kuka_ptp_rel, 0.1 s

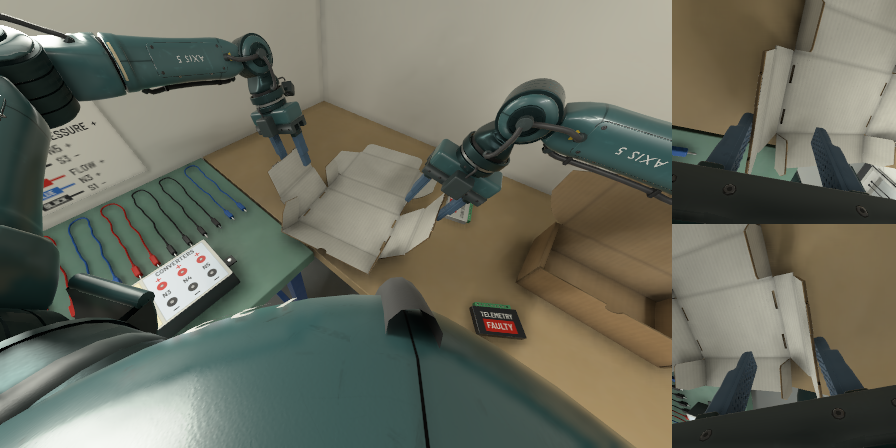R joints 88 40 -85 108 -87 76 82, 448 -83 134, 7 30 -95, -24 -92 -31, 60. L joints 105 43 -111 78 -60 77 12, 529 226 132, -8 -30 -95, -27 -91 31, 60. Torso joints 401. Base. Head 14 52. Camera 104 18 462, 60 15 -78, 24 -97 0

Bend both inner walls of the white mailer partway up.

R: PTP_REL {A1 0.46, A2 -3.67, A3 -0.24, A4 -4.07, A5 0.41, A6 2.42, A7 -8.55}
L: PTP_REL {A1 0.58, A2 2.84, A3 0.96, A4 6.21, A5 -2.24, A6 -2.47, A7 -3.48}
